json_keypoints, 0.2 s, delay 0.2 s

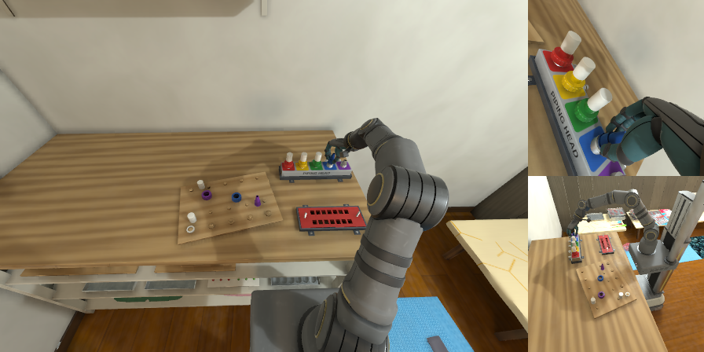R 594 -123 82, 3 -1 -100, 93 38 3, 17, tips 11 25 105, 20 52 105, 5 55 105. Base. Camera 21 156 583, 70 -2 -72, -3 -100 0
{"arm": {"points": [590.2, -122.0, 202.2, 577.2, -129.8, 81.8, 611.0, -116.0, 82.8], "thumb": [11.4, 24.5, 104.7], "index": [19.8, 52.1, 105.1], "middle": [4.9, 55.2, 105.0]}, "base": [0.0, 0.0, 0.000]}

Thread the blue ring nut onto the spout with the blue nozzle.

{"arm": {"points": [580.4, -94.4, 258.8, 554.9, -107.8, 138.0, 613.1, -82.7, 139.6], "thumb": [12.4, 10.9, 104.7], "index": [19.9, 66.9, 105.1], "middle": [4.9, 68.2, 105.0]}, "base": [0.1, -0.1, 0.000]}
